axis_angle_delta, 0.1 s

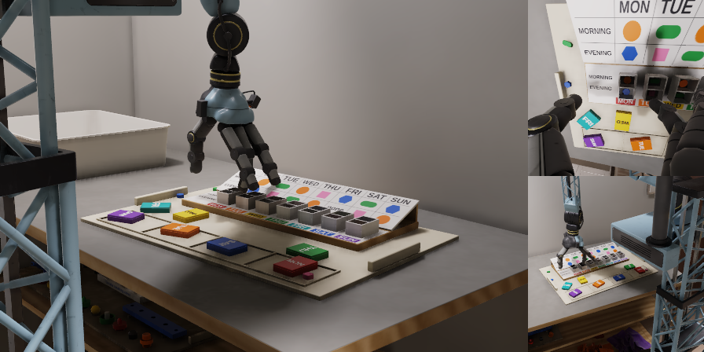R 594 193 885, 1 10 -99, -11 -99 -10, 117, tips 0 -71 176, 30 124 157, 0 69 178, -30 125 157. Camera -505 -773 1199, 77 60 -22, 61 -79 0

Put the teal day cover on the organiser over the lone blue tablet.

position: -0.6 0.6 0.0; rotation: -0.15 0.03 -0.99 3.2; gripper: 9.9; thumb: 0.0 1.0 0.0; index: 0.0 0.0 0.0; middle: 0.0 -1.0 0.0; ring: 0.0 -0.1 0.0
